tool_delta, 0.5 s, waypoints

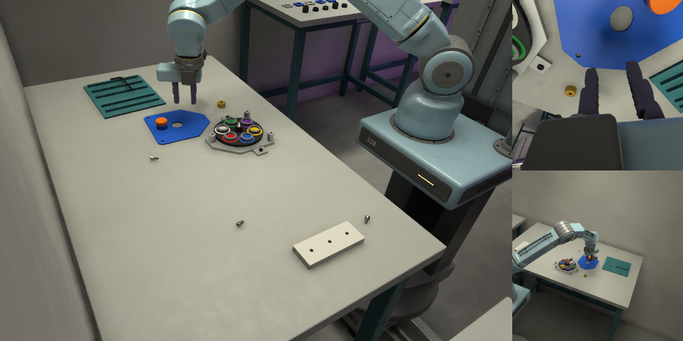R -138 480 884, 0 100 1, -100 0 -3, 31. Base. Camera 543, 4 62 78, 100 -6 0

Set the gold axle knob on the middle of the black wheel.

R426418509500500500500 B500500500
